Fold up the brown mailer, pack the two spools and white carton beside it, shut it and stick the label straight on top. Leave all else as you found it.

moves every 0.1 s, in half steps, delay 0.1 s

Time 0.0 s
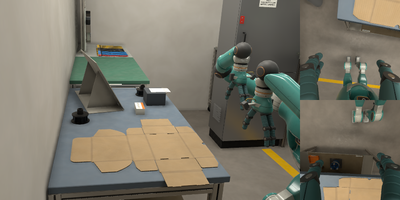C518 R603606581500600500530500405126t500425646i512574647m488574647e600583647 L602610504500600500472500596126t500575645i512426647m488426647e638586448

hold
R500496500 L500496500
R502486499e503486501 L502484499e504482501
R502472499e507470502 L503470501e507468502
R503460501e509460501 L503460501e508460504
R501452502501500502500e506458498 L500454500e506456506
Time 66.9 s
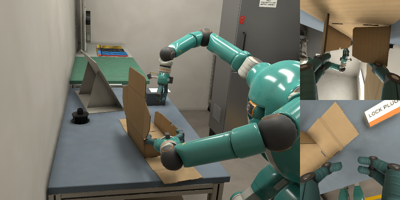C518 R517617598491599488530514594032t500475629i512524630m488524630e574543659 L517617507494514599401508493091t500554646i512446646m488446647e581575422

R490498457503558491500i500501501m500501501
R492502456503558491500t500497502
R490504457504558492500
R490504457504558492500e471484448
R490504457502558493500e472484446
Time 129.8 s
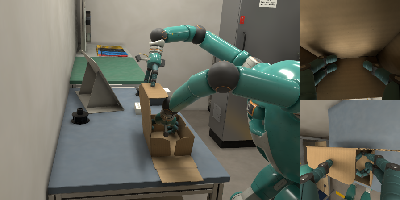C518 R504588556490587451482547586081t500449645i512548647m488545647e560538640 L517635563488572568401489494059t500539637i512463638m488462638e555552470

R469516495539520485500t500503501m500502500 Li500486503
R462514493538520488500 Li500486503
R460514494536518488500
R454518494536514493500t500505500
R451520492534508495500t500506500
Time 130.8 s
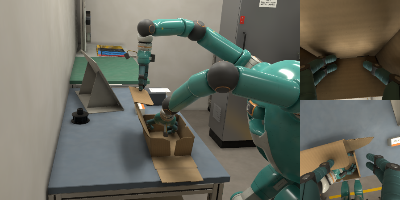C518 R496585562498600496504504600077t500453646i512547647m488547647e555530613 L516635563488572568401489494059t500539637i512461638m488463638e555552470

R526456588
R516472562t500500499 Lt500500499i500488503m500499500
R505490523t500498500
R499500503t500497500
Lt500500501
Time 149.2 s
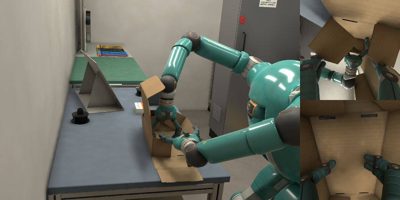C518 R523639541503600494599498517066t500458642i512541642m488541643e547543605 L531617512486514598402512484117t500566649i512431648m488431648e589568417

Ri500509504 L485514499499498492500i500501500
L484514497t500503498
L486516496501500491500i500502500m500501500
L486518496501500491500t500504498m500501500
L484518497t500504498i500502500m500502499
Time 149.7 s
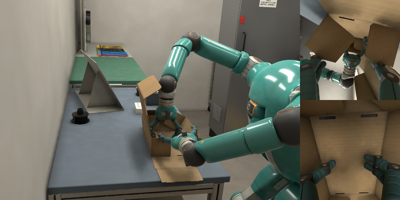C518 R523639541503600494598499517066t500458642i512541642m488541643e547543605 L529617513486514598402513484112t500561649i512432648m488432648e588568418

L484518497t500504498i500503500
L485520499m500502499
Ri500510504 L485520499500500494500t500504498i500503500m500502500
L484522497t500504498i500503500m500503500
L484522495t500503498i500504500
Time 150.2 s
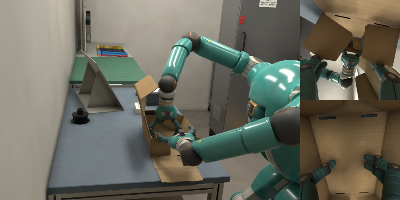C518 R523639541503600494598499517066t500458642i512541642m488541643e547543605 L527616513486514598402512484106t500558648i512434647m488435648e586569419

L484522497500498494500m500503500
L484524497t500503499i500504500e488504508
L486524496500500494500t500503499i500504500m500503500
L488526495499500496500t500502499
L491526497i500503500m500503500
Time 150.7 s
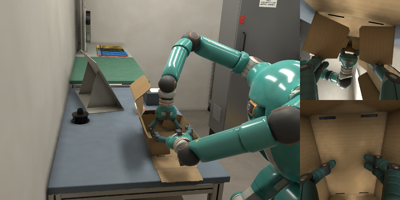C518 R523639541503600494598499517066t500458642i512541643m488541643e547543605 L524617513485514598402510484099t500555647i512439647m488440648e585568420

Lt500502499i500503500
Ri500511504 Lt500502499i500504500m500503499
Ri500511503 Lt500501499
Lt500501500i500504501m500503500
Lt500500499i500504500m500503500
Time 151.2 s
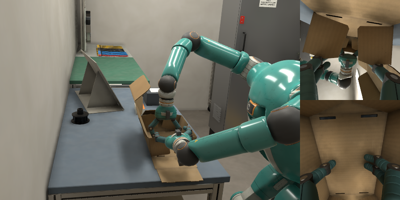C518 R523639541503600494598499517066t500458642i512541643m488541643e547543605 L524617513485515598402509484093t500553647i512442647m488444647e584569420

hold
hold
Lt500501500i500504500m500503500
hold
Lt500501500i500504500m500503500
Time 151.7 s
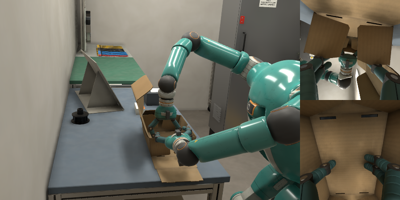C518 R523639541502600494598499517067t500458642i512541642m488541643e547543605 L524617513485515598402510484087t500550646i512445647m488446647e584569420

Lt500499500i500504500m500503500
hold
L496524499502500493500t500499500i500504501m500503500
hold
R502520499 L497524499500498494500t500501499i500504500m500503500
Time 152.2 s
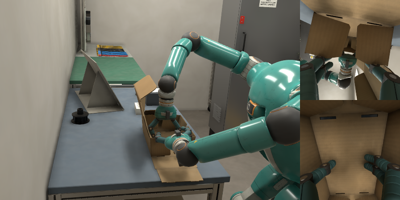C518 R523639541502600494598499517067t500458642i512541642m488541643e547543605 L524617513486514598402511484078t500545646i512450647m488451647e584569420

R506490500
R509456501 L497522497500500494500t500501500i500504500m500503500
R506426500i500501500 L497522499500500494500t500499500i500505500m500505500
R506416500497502503500i500493498
R508416499i500491498
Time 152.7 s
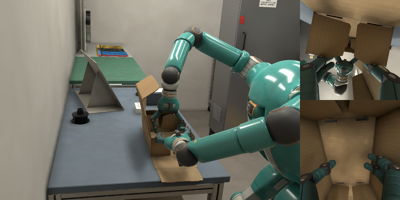C518 R524628541500600493599501517071t500457642i512549645m488541643e550538608 L523617513485515598402511484069t500541646i512454647m488455647e584569420

R509420503498498501500t500501500i500493498 Lt500500499i500504500m500504500
R519432521490480507500
R529444543480462517500e542470598
R529452558476454522500
R524460564474454523500 Lt500502500i500503500m500501499
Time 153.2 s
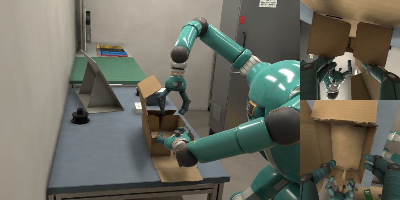C518 R530608548493598482593513534066t500458642i512541643m488541643e558528622 L523617513485514598402512484062t500538644i512457647m488459647e584569420

R514472571473454521500
R506484578475452521500
R498494580476452522500
R492500580474454523500
R489504583474454523500
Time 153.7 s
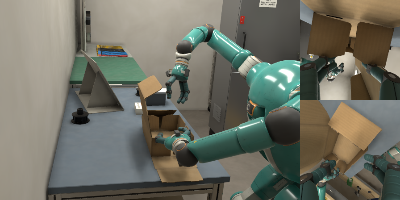C518 R532601568486587453565544562066t500458642i512541643m488541643e575537657 L523617513485515598402512484061t500537644i512458647m488460646e584569420

R486506582476452522500
R481510578476454524500
R473516574476454524500e535538531
R461526563476452524500e502534512
R449540546474452525500
